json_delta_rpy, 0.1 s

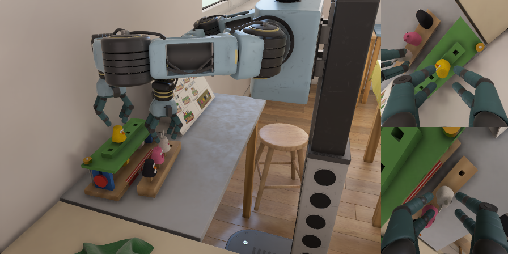R 395 96 118, 7 2 -100, -66 -75 -6, 39, tips 19 -28 131, 19 28 131, -19 28 131, -19 -27 131. L 509 187 205, 2 1 -100, 70 72 2, 31, tips 18 24 131, 19 -23 131, -19 -24 131, -19 24 131. Base. Camera -39 902 631, 34 -81 -47, -93 -37 -3

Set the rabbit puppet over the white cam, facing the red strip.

{"right": {"position": {"x": 0.7, "y": 0.1, "z": -9.9}}, "left": {"position": {"x": -1.3, "y": 14.3, "z": 3.4}, "rotation": {"roll": -0.2, "pitch": 0.5, "yaw": 0.8}}}
